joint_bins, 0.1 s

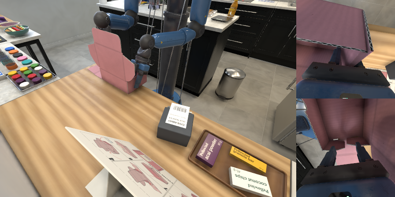R joints -17 2 105 0 -106 104, 427 -111 885, 0 1 -100, 100 4 0, 62. L joints -21 -11 104 -9 -67 21, 451 104 834, 47 -3 -88, 4 100 -1, 30. Torso joints 749. Base. Camera 890 535 1293, -59 -44 -68, -62 79 2

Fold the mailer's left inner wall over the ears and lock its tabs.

128 128 128 128 128 128 169 128 128 128 127 128 129 68 128 128 128 128
